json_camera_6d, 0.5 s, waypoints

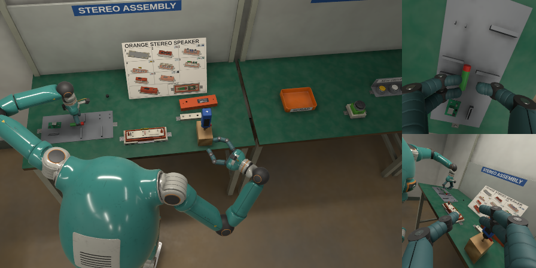R 53 51 1544, -80 -50 33, 54 -84 3, 35, tips 0 -26 145, 12 25 146, -12 25 146. L -604 -73 1788, -5 52 86, 34 81 -47, 21, tips 0 19 129, 12 -19 130, -12 -19 130. Base. Camera 1591, 5 -51 -86
{"right": {"position": [0.053, 0.051, 1.544], "rotation": [-0.264, -0.207, -0.942, 0.543, -0.839, 0.032], "gripper": 0.035, "thumb": [0.000, -0.026, 0.145], "index": [0.012, 0.025, 0.146], "middle": [-0.012, 0.025, 0.146]}, "left": {"position": [-0.604, -0.073, 1.788], "rotation": [0.937, -0.270, 0.220, 0.345, 0.813, -0.469], "gripper": 0.021, "thumb": [0.000, 0.019, 0.129], "index": [0.012, -0.019, 0.130], "middle": [-0.012, -0.019, 0.130]}, "base": [0.000, 0.000, 0.000]}

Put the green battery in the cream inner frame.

{"right": {"position": [0.052, 0.051, 1.544], "rotation": [-0.264, -0.208, -0.942, 0.543, -0.839, 0.032], "gripper": 0.035, "thumb": [0.000, -0.026, 0.146], "index": [0.012, 0.026, 0.147], "middle": [-0.012, 0.026, 0.147]}, "left": {"position": [-0.625, -0.059, 1.818], "rotation": [0.985, -0.114, 0.130, 0.165, 0.848, -0.504], "gripper": 0.021, "thumb": [0.000, 0.020, 0.129], "index": [0.012, -0.019, 0.130], "middle": [-0.012, -0.019, 0.130]}, "base": [0.000, 0.000, 0.000]}
